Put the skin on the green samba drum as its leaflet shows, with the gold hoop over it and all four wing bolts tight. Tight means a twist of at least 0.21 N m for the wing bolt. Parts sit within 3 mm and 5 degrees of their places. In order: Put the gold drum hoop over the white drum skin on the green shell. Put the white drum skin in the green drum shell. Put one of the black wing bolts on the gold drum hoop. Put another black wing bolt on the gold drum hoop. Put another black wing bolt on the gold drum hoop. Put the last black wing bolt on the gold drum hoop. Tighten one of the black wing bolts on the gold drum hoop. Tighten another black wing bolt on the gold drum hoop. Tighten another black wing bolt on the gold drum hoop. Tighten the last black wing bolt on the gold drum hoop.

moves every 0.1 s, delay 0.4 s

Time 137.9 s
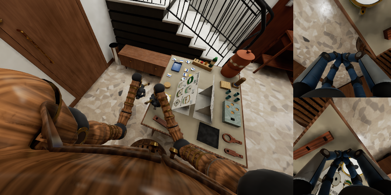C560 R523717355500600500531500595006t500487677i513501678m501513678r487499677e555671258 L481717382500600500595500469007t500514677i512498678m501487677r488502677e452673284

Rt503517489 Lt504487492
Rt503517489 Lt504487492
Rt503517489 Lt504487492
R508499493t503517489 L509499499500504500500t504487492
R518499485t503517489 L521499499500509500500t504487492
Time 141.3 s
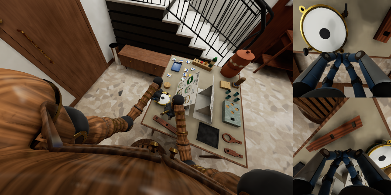C560 R554718331500600500531500595006t500487677i513501678m501513678r487499677e559675230 L523728381500600500545500411007t500514677i512498678m501487677r488502677e463669296

Rt503516489 L500504499t504487492
Rt503516489 L499505499t504487492
Rt503516490 L499505499t504487492
Rt503516490 L499505499t504487492
Rt503516490 L500504499t504487492
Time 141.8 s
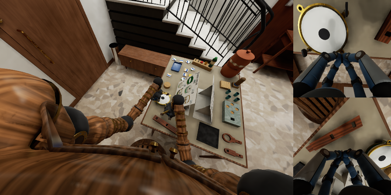C560 R554718331500600500531500595006t500487677i513501678m501513678r487499677e559675230 L524731381500600500545500411007t500514677i512498678m501487677r488502677e463669296

Rt503516490 L500504499t504487492
Rt503516490 L499505499t504487492
Rt503516490m487479486 L499505499t504487492
Rt503516490 Lt504487492
Rt503516490 L499502499t504487492r519486487
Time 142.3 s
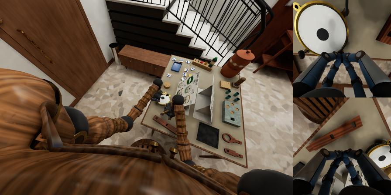C560 R554718331500600500531500595006t500487677i513501678m501513678r487499677e559675230 L524734381500600500545500411007t500514677i512498678m501487677r488502677e463669296

Rt503516490 Lt504487492
Rt503516490 L500499499t504487492
Rt503516490 Lt504487492
Rt503516490 Lt504487492
Rt503516490 Lt504487492
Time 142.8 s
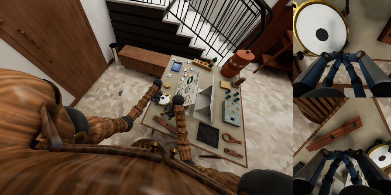C560 R554718331500600500531500595006t500487677i513501678m501513678r487499678e559675231 L524735381500600500545500411007t500513677i512498678m501487677r488502677e463669296

Rt503516490 Lt504487492
Rt503516490 Lt504487492
Rt503516490 Lt504487492
Rt504516490 L500500500500513500500t504487492
Rt504516490 L500500500500533500500t504487492
Rt504516490 L499500499500534500500t504487492m489519488
Rt504516490 L500500499500518500500t504487492
Rt504516490 Lt504487492
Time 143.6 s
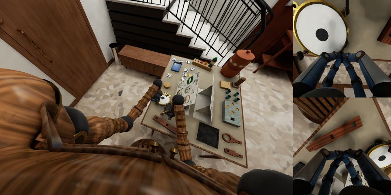C560 R554718331500600500531500595006t500487677i513501678m501513678r487499678e559675230 L524735381500600500543500409007t500513677i512498678m500487677r488502677e463669296

Rt504516490 Lt504487492
Rt504516490 Lt504487492
Rt504516490 L500499499t502493496i489504493m496510494r510496494
Rt504516490 Lt500499500i499500500m500501500r501500500
Rt504516490 Lt500501500i501500500m500499500r499500500
Rt504516490 L500498499t500502500i501501500m499499500r498499500
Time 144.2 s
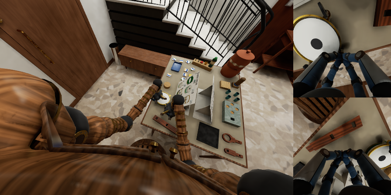C560 R554718331500600500531500595006t500487677i513501678m501513678r487499678e559675230 L524735381500600500507500400008t500514677i512498678m501487677r488502678e462669296

Rt504516490 L500492499t500502499i502501499m499498499r498499499
Rt504516490 L500482499t500502499i502501499m499498499r497499499
R501499506500498500500t504516490 L494477494t500510500i511502500m499490500r489498500
R504499519500494500500t504516490 L485479486t500515501i517502501m499484501r483498501
R507499533500490500500t504516490 L478486481t500518501i520501501m499481501r480499501
R508499543500487500500t504516490 L476494480t500511501r486499501
R510499548500485500500t504516490 L478499481
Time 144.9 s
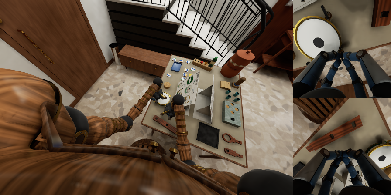C560 R554718331500600500531500595006t500487677i513501678m501513678r487499678e559675230 L523730381500600500507500400015t500518677i516498677m501484677r484502677e462669296

R511499550501485500500t504516490 L482500484m500497501
R511498551501485500500t504516490 L488500489r499500501
R510498551501485500500t504516490
R510498550501485500500t504516490 L499499499500500501500
R511499550502484500500t504516490
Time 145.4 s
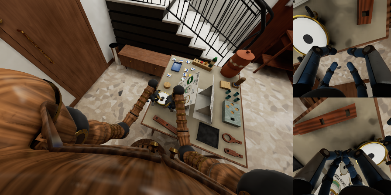C560 R559718353500600499508501600006t500487677i513501678m501513678r487499678e561673249 L513725371501600500507500400053t500537679i537500678m500464678r463500678e456672286

R510500549502484500500t504516490
R510502548502485500500t504516490
R509507541502487500500t504516490
R506514531502489500500t504516490
R503519519502490500500t504516490
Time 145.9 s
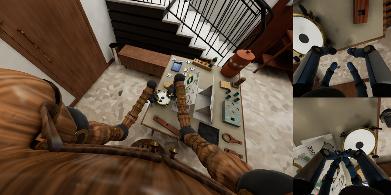C560 R564718381500600499479501598006t500487677i513501678m501513678r487499678e564664276 L510725369500600500507500400055t500537679i537500678m500463679r463500679e455673282

R501520507501492500500t504516490
R500515500501495499500t504516490
R500507498t504516490
Rt504516490
Rt504516490
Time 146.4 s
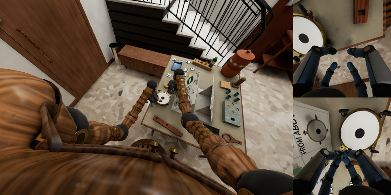C560 R568725399500600499457501590006t500487677i513501678m501513678r487499678e567652294 L510725369500600500507500400055t500537679i537500678m500463679r463500679e455673282

Rt504516490 L500500499
Rt504516490
Rt504516490
Rt504516490
Rt504516490 L500500499
Rt504516490
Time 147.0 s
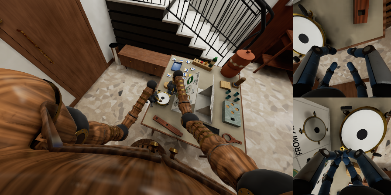C560 R568728399501600500455500589006t500487677i513501678m501513678r487499678e567652294 L510725369500600500507500400055t500537679i537500678m500463679r463500679e455673282

Rt504516490
Rt504516490
Rt504516490
R500501498501500501500t504516490
R500504498t504516490
R501505499t504516490
R501504500t504516490
R500504499t504516490 L500499499
R500504499t504516490
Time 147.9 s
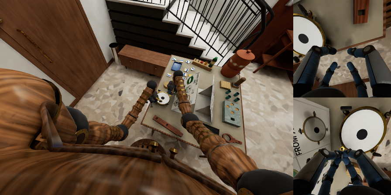C560 R568729399500600500455500589006t500487677i513501678m501513678r487499678e567652294 L510725369500600500507500400055t500537679i537500678m500463679r463500679e455673282

R500504499t504516490
R500504499t504516490
R499505498t504516490
R500505498t504516490
R500504499t504516490
